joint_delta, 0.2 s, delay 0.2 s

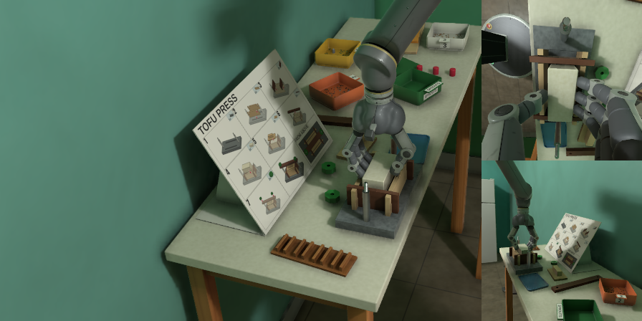R joints 0 25 0 123 -9 37 -17, 504 0 102, 0 0 -100, 99 14 0, 48, tips 0 -37 175, 30 34 178, 0 34 178, -30 34 178. Torso joints 852. Base. Camera -20 1197 1015, 51 -66 -55, -83 -54 -12

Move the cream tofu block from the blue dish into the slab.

R500498500501500501500498t500500500 B500500500
